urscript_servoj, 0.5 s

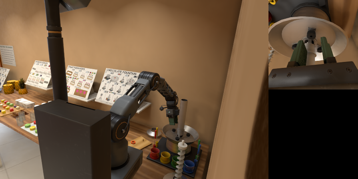R joints 12 52 72 -17 61 100, 590 -164 185, -13 -23 -96, 97 -23 -7, 35. Torso joints 580. Base. Camera -481 -359 727, 86 42 -28, 44 -90 4
servoj([0.2139, 0.9128, 1.2616, -0.2964, 1.0652, 1.7390])
rq_move(160)
set_torso([0.580])
set_base([0.000, 0.000, 0.0000])

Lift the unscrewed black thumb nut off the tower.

servoj([0.2182, 0.9380, 1.2937, -0.3434, 1.0322, 2.0798])
